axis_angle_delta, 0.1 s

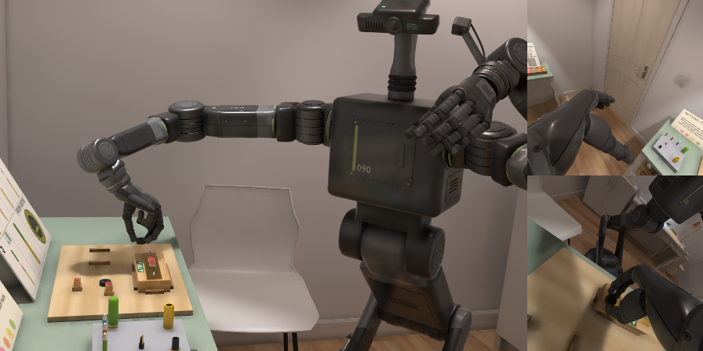R 396 -447 867, 1 0 -100, -76 65 -1, 17, tips 15 28 125, 24 60 126, 6 61 125, -10 43 55, -22 42 51. L 469 225 1211, 43 -60 -68, -86 -50 -10, 96, tips 15 12 123, 21 -106 124, 4 -106 125, -13 -107 122, -28 -104 102. Camera 1345 562 1320, -80 -56 -21, -59 81 7

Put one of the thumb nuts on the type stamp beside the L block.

right position: -0.6 2.0 -0.7; rotation: 0.02 0.08 1.00 7.3; gripper: 0.3; thumb: 0.1 1.0 -0.2; index: -0.1 -0.4 -0.1; middle: 0.1 -0.4 -0.2; ring: 0.0 -0.1 0.0; little: 0.1 0.0 0.0
left position: 0.0 0.0 0.0; rotation: -0.36 -0.85 -0.38 0.1
